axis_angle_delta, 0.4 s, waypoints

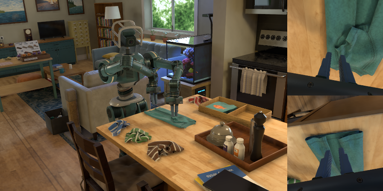R 336 8 68, 26 -16 -95, -4 98 -17, 18. L 602 -29 67, 19 -17 -97, 13 98 -15, 18. Base. Camera 1931 -1220 843, -77 55 -33, 59 80 -5

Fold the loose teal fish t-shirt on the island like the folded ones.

right position: 0.1 -0.3 0.1; rotation: 0.00 -0.06 1.00 1.7; gripper: 3.6
left position: -0.3 0.4 0.1; rotation: 0.15 -0.01 -0.99 1.7; gripper: 3.6
base: 0.0 0.0 0.0
